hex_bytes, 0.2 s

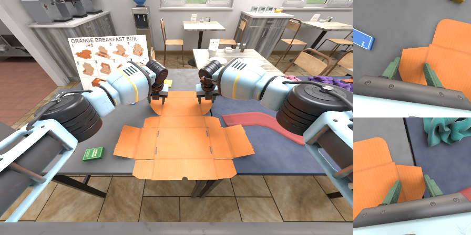R 164 426 506, 15 95 28, 99 -14 -3, 61. L -112 425 503, -15 95 26, 99 14 4, 62. Base. Head 0 48. Camera 454, 0 74 67, 100 0 0

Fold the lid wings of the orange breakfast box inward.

8038027FC7FA7F9806758800800800800800800736800800800800800
